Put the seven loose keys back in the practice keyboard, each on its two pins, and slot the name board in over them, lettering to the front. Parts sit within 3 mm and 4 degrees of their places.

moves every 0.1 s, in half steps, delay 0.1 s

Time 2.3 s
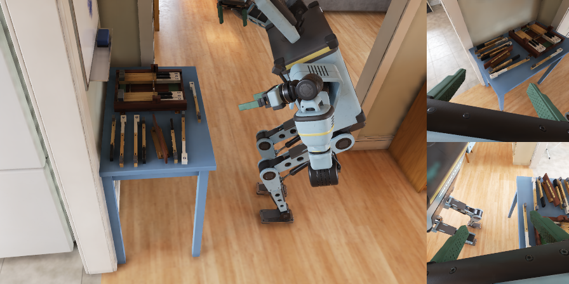C544 R535689640514567427408481465110e553706729 L543689499423556530550524583110e609727460

hold
B500501501
B501503502
B503506504
B505510506
B507514508
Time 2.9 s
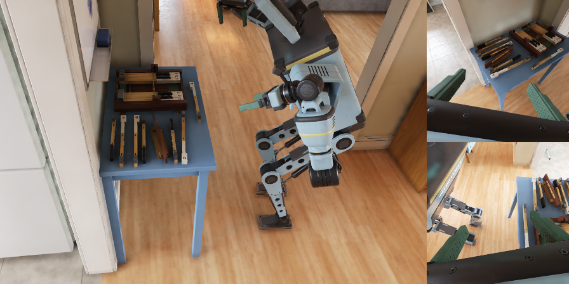C544 R534689638515567427409481464110e551706725 L543688497423556529549524584110e610727457

B508517509
B509520511
B510522513
B511525515
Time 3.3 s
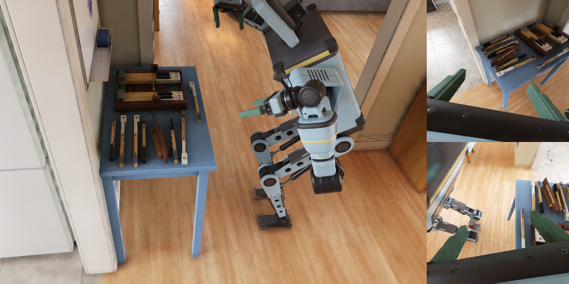C544 R530689627517567427410481461110e543706714 L543688486422556527547524585110e611727448

B512528517
B513530518
B514532519
B515534520
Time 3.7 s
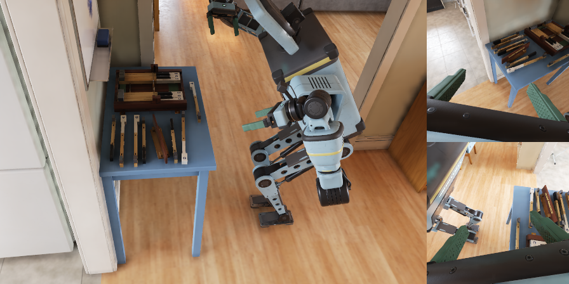C544 R523689610521567428412481457110e532706697 L544689470421556523542524587110e614727434

B516536521
B517537522
B517538523
B517539523
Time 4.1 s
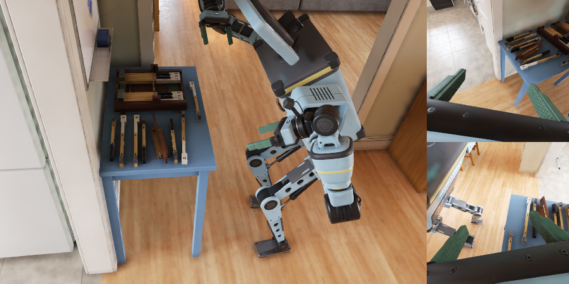C544 R517689587525567430415481451110e519706674 L546689449419556518537524590110e618727418

B517540523
B517540523
B517540524
B518540524
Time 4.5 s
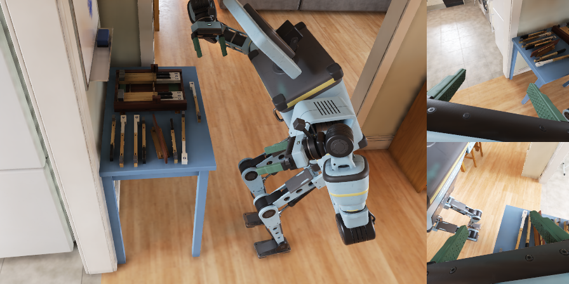C544 R511689562530567432418481445110e508706649 L550689426418556512530524592110e625727400

B518539523
B517538522
B516537522
B515536521
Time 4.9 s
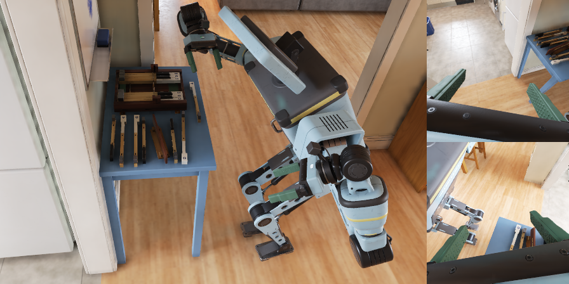C544 R507689537535567434422481440110e498706623 L555689404418556506524524594110e632727383

B515534520
B514532519
B514530518
B513528517
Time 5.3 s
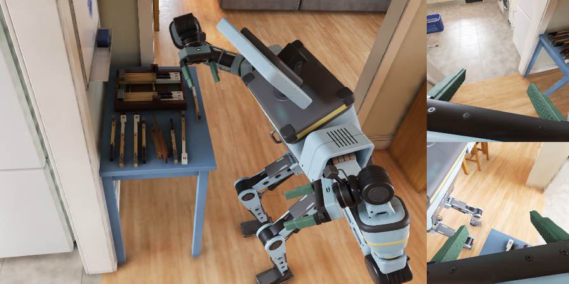C544 R505689515539567436426481435110e491706602 L561689385417556502518524595110e638727370

B511525515
B510522513
B509519511
B507516510
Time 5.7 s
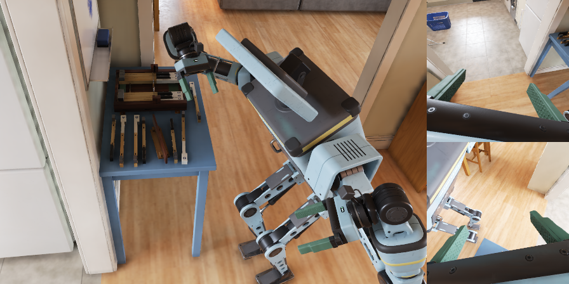C544 R505689499541567438429481432110e487706586 L566689372417556498514524596110e644727360

B506513508
B505510506
B503507504
B501504502
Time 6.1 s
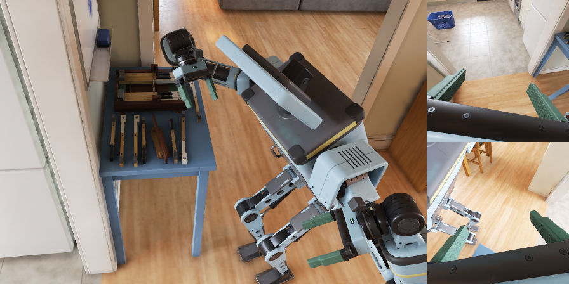C544 R505689491543567439431481431110e485706579 L569689365417556496512524596110e646727356

hold
hold
hold
hold
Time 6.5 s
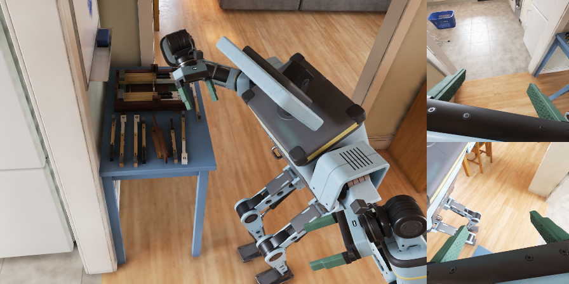C544 R505689490543567439431481430110e485706578 L569689365417556496512524596110e647727356

hold
R486514507504504501460
R469530515506510500460
R450548524510514501460
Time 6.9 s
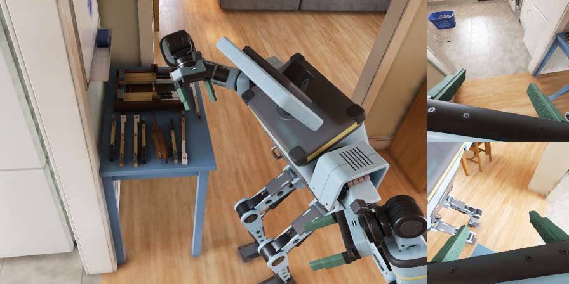C544 R502692492541568439428482432093e487707581 L569689364417556496512524596110e647727356

R434562531514518502460
R423572536516522502460
R415580540518526501460
R412584544518526501472
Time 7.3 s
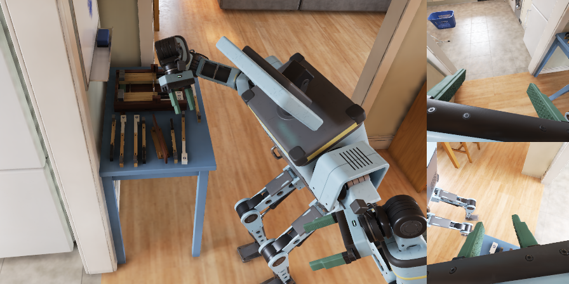C544 R486707499531575442419489443036e492711589 L569689364417556496512524596110e647727356

R412584544518526503500
R412584544520526503500
R412584544520526501500
R410584543520526501500e508508508
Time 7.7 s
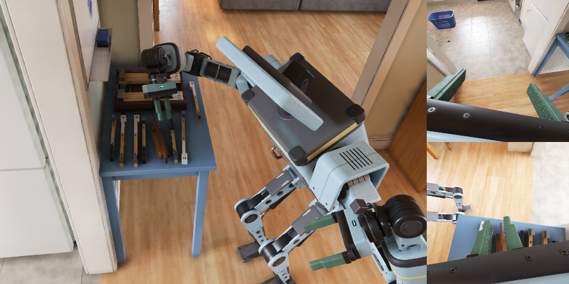C544 R467725509520583448409496458022e496714594 L569689364417556496512524596110e647727356

R412584544520526503500e503506503
R412582544520526503500e502508500
R414582544518526503500
R425576536516522502500
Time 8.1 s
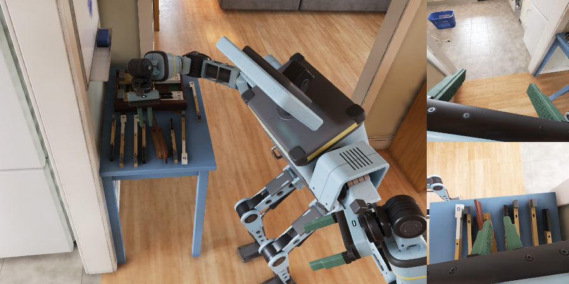C544 R449743519510590458403499476022e496716593 L569689364417556496512524596110e647727356

R441568530514518502500
R463554515508512502500
R484540506
R496520501
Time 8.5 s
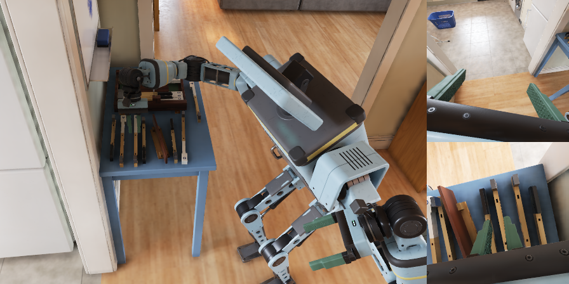C544 R440756523506593463401500484022e495719592 L569689364417556496512524596110e647727356

R500506500
hold
hold
R500514500502500500500
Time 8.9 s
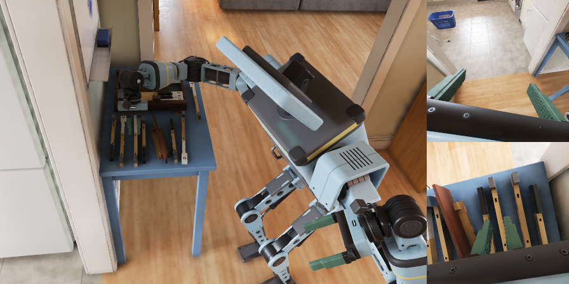C544 R440756523506593463401500484022e495719592 L569689364417556496512524596110e647727356

R500528500502500499500
R502540499
R502546499
R500546498
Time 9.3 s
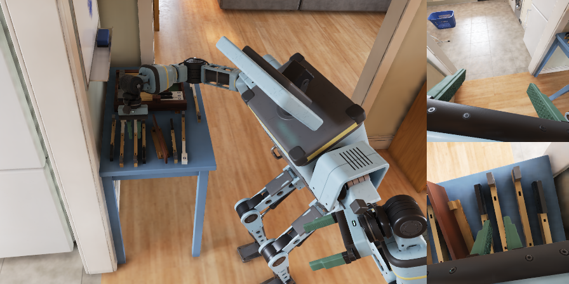C544 R440764523506593464401501484022e496721592 L569689364417556496512524596110e647727356

R500542500
R500536500
R500528500500502500478
R500516500
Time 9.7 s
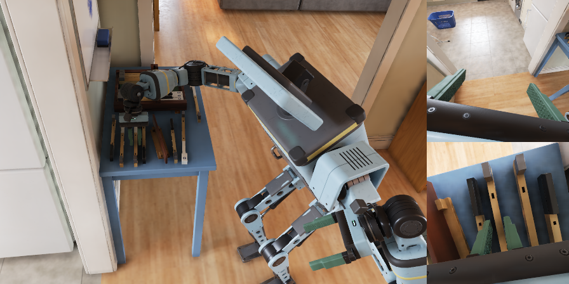C544 R440772523506593464401501485014e497724591 L569689364417556496512524596110e647727356

hold
hold
R500500500
R500484500
R500458500
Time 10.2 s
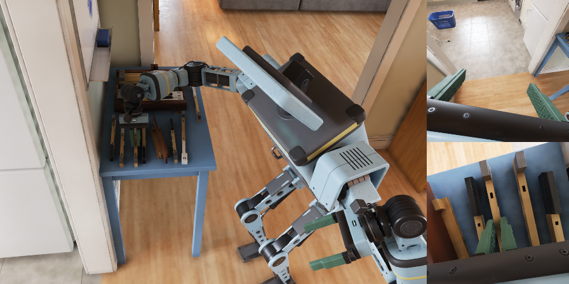C544 R440771523506593464401501485011e497724591 L569689364417556496512524596110e647727356

R500426500
R500408508500502500500
R496416540502516500500
R491436576502534500500
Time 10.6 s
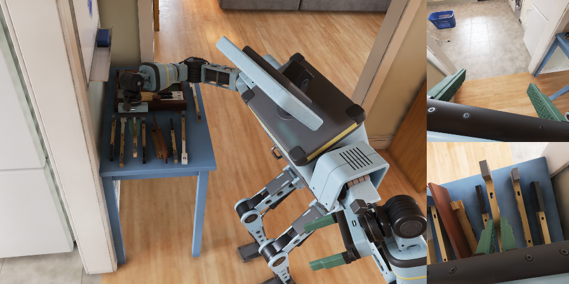C544 R440754526504593464400501490011e496718594 L569689364417556496512524596110e647727356

R489466607500546500500
R487488625500554500500
R485498630500556498500
R485500630502556500500
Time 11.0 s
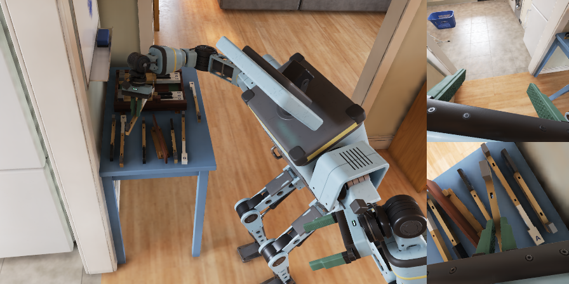C544 R437750552491593465404501528011e509710608 L569689364417556496512524596110e647727356

R487500631502556500500
R487498633502556500500
R487498633502556500500
R487500633502556500500
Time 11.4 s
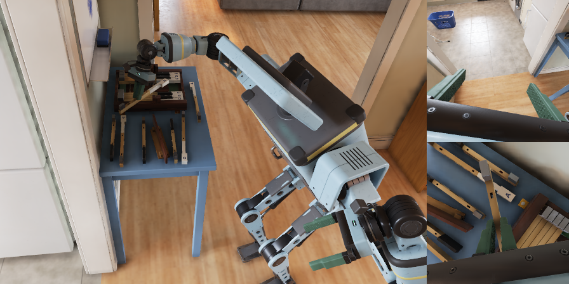C544 R434750580477594473424500565011e521700616 L569689364417556496512524596110e647727356

R487500633502556499500
R488500633500556498500e522484510
R489500631500556500500e515496508
R490500628502554500500e505502503
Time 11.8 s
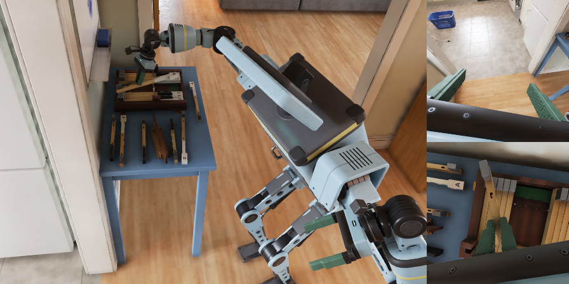C544 R432750609469594485457500590011e526696618 L569689364417556496512524596110e647727356

R490504611502548499500e497502497
R492514587502538499500e493506496
R495526550502522500500
R499532520
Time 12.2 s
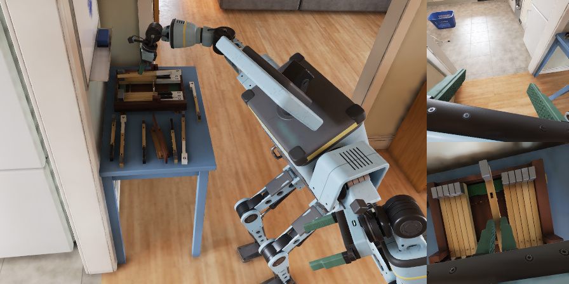C544 R430753628466594495484499599011e525697618 L569689364417556496512524596110e647727356

R501522504
R500508500500500500500
hold
hold
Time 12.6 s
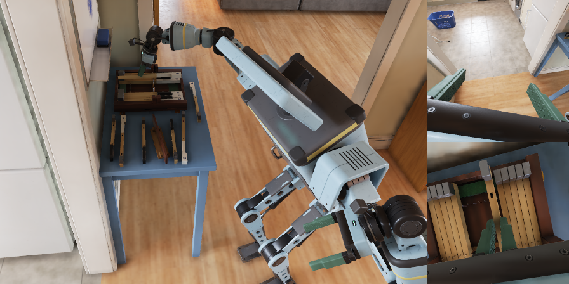C544 R430756628466594496485499599011e525698618 L569689364417556496512524596110e647727356

hold
R500500500
R498500501
hold
R498500501500502500500
R500500502
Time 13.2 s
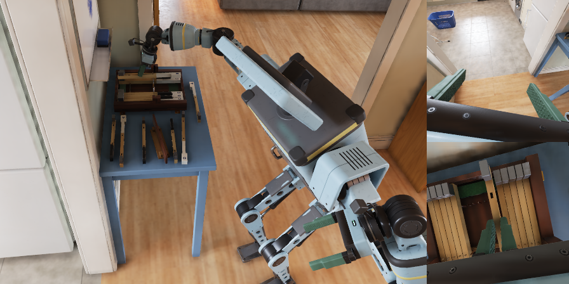C544 R430756629466594496485499599011e524698618 L569689364417556496512524596110e647727356

R500502502
R500506500
R500510500
R500512500
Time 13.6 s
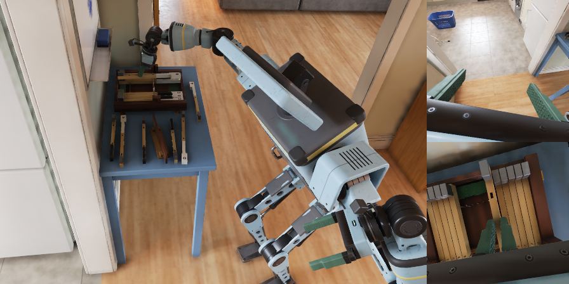C544 R430757629466594496485499599011e524698618 L569689364417556496512524596110e647727356

R502512500
R502510500
R500510500
R500510500
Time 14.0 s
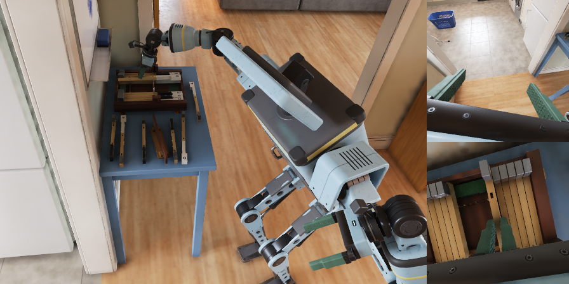C544 R430760629466594496485499599011e524699618 L569689364417556496512524596110e647727356

R500510500
R500510500
R500512500
R500512500
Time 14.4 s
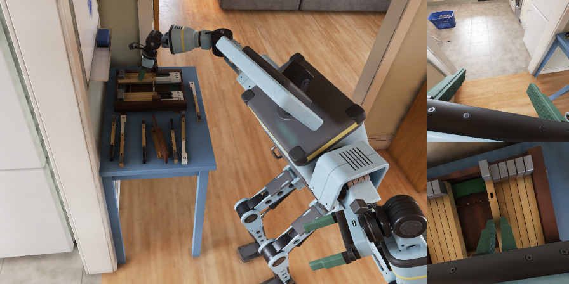C544 R430762629466594496485499599011e523699617 L569689364417556496512524596110e647727356

R500510500
R502510500498500501500
R502510500499500504500
hold
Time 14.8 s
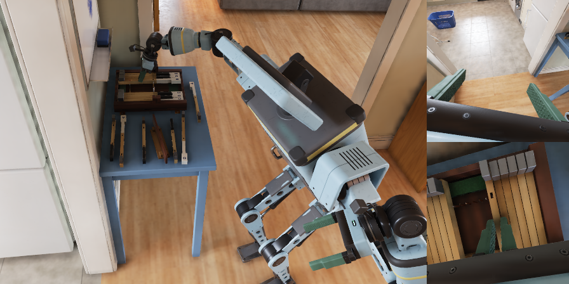C544 R430765629465593495485500599011e524699618 L569689364417556496512524596110e647727356

hold
hold
R500500500500500500513
hold
hold
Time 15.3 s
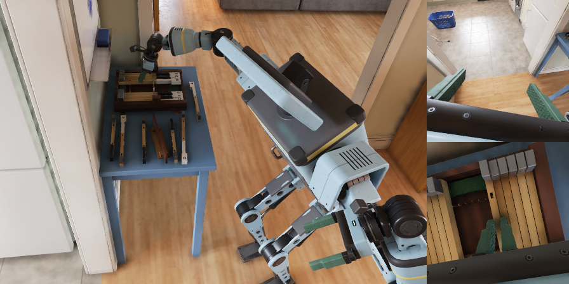C544 R430765629464593495485499599019e524699618 L569689364417556496512524596110e647727356

hold
R500498500
R500480500
R501460496500498500504
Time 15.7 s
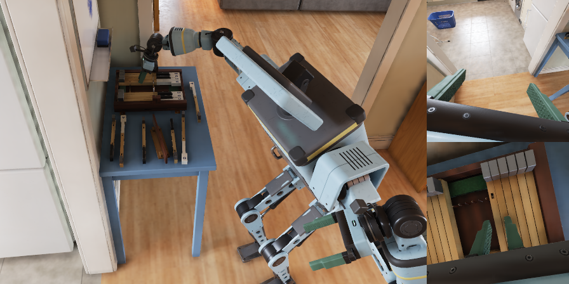C544 R430764629465593496485499599024e524699618 L569689364417556496512524596110e647727356

R509444480500492500500
R519440457500482500500
R535458427500466500500
R549486399499454498500
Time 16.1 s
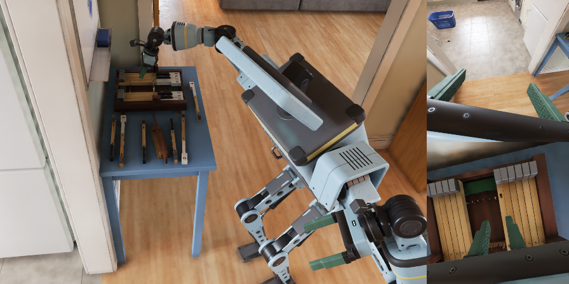C544 R433753623465593492476499597028e530693620 L569689364417556496512524596110e647727356

R554502386499448498500e535476509
R555506382498446500500e531484508
R557506383500446500500e521490505
R558504385500446500500e514494503
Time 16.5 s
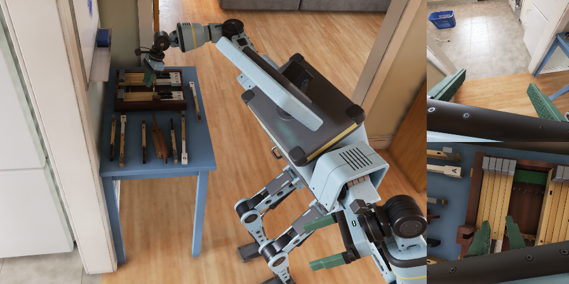C544 R446753595472594479438499578028e536688621 L569688364417556496512524596110e647727356

R558504385499446498500
R557504384499446498500
R557506384499446498500
R558504385498446500500
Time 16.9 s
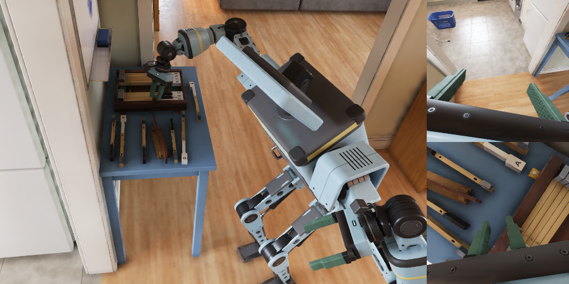C544 R457754574482594471415500552028e535689621 L569689364417556496512524596110e647727356

R558504385498448500500
R558504387500448498500
R557504389500446498500
R556506393498448500500
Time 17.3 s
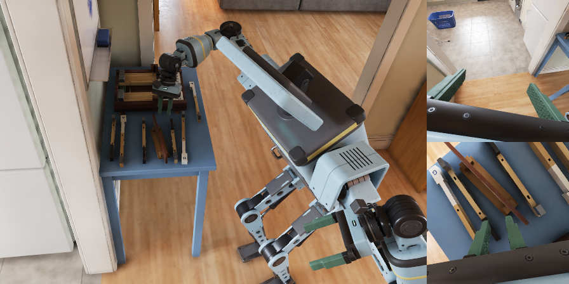C544 R469754549495594466401501515028e527695619 L569689364417556496512524596110e647727356

R548518409498456500500
R537528429500466500500
R521536460500482500500
R507536487
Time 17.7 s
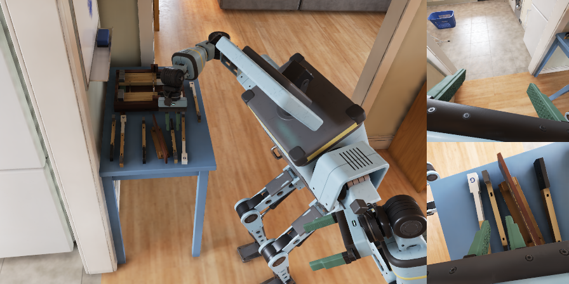C544 R478759531506594466401501485028e518704614 L569689364417556496512524596110e647727356

R502522500
R500508500
hold
hold
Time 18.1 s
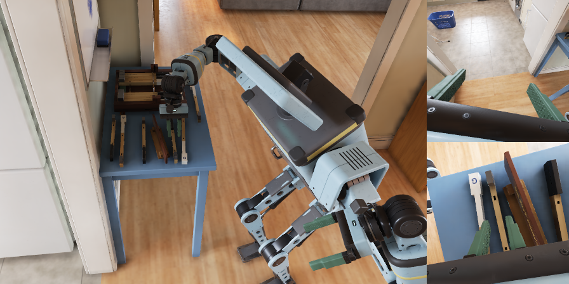C544 R479763531506594466401501485028e518705614 L569689364417556496512524596110e647727356

R500512502
R500524502
R498532500
R498534500
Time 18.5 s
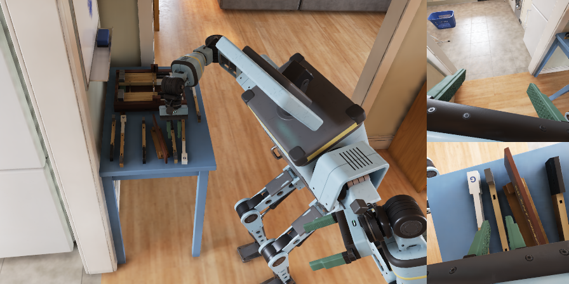C544 R479766531506594466401501485028e517706614 L569689364417556496512524596110e647727356

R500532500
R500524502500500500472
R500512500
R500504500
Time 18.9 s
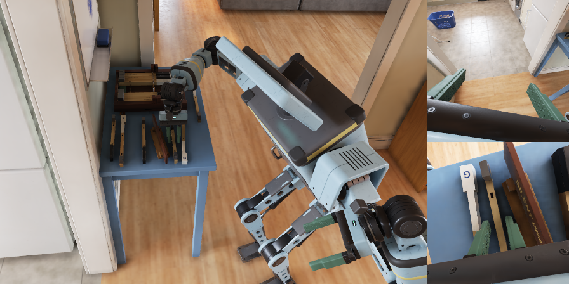C544 R479772531506594466401501485016e517707614 L569689364417556496512524596110e647727356

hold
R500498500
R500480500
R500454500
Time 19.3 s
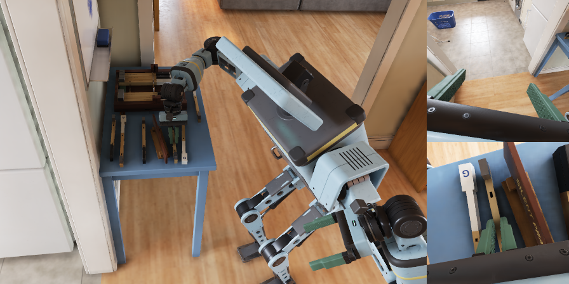C544 R479772531506594466401501485011e517707614 L569689364417556496512524596110e647727356

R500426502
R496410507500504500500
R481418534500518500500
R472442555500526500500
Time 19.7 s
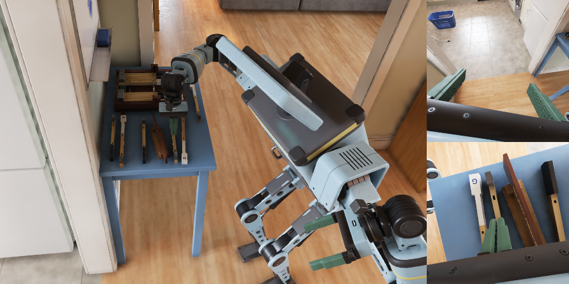C544 R478756532505594465401501487000e520701616 L569689364417556496512524596110e647727356

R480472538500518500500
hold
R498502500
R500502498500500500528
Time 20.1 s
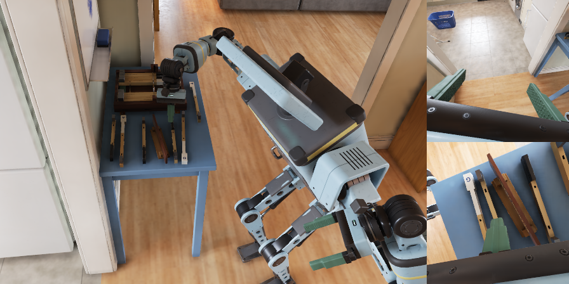C544 R474750539501594465400501498000e523698617 L569689364417556496512524596110e647727356

R506512491500496500500
R511526482500492500500
R515540473500488502500
R519550468500484502500
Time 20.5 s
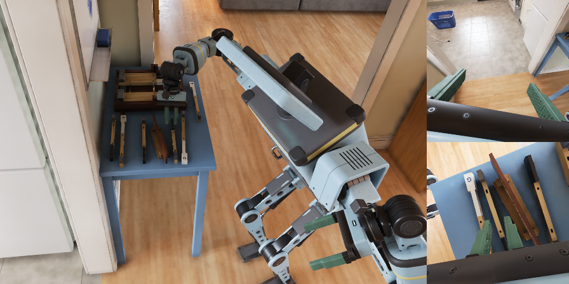C544 R476755536502594465400500493028e521700616 L569689364417556496512524596110e647727356

R515550473498488501500
R509548480498492500500
R504546491500496500500
R503544497
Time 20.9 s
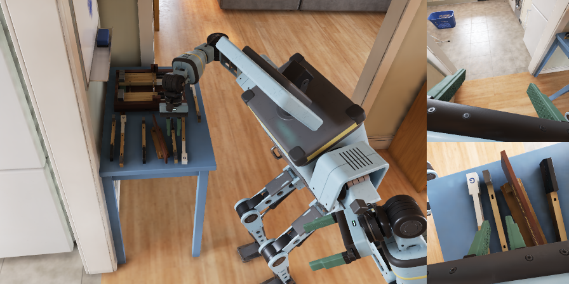C544 R479765531505593465401500486028e518705614 L569689364417556496512524596110e647727356

R500538500
R500532500500500500472
R500518500
hold
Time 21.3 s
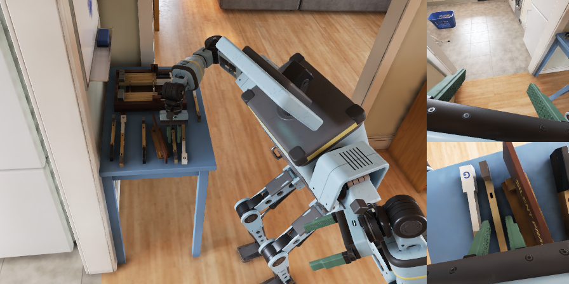C544 R479773531505594465401500486021e517707614 L569689364417556496512524596110e647727356

R500500500
R500496500
R500478500
R500454500
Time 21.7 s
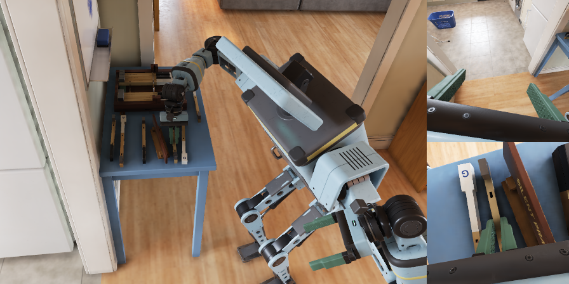C544 R479772531505594465401500486011e518706614 L569689364417556496512524596110e647727356

R500428502
R498412508500502500500
R481418534500516500500
R464436567500532500500
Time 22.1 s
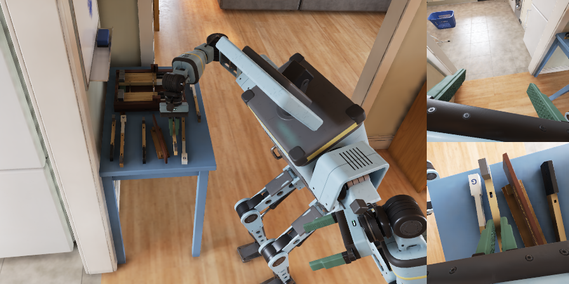C544 R478756533504594465401499488011e521700616 L569689364417556496512524596110e647727356

R449464594500546500500
R439486610500554500500e555450518
R437500616500556498500
R437500618502558500500
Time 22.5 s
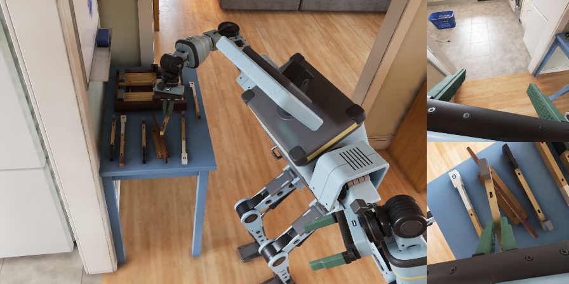C544 R467750553492594466403500523011e532689620 L569689364417556496512524596110e647727356

R439500618502558500500
R439498618502556500500
R438500620502556499500e506498501
R438500620502556499500
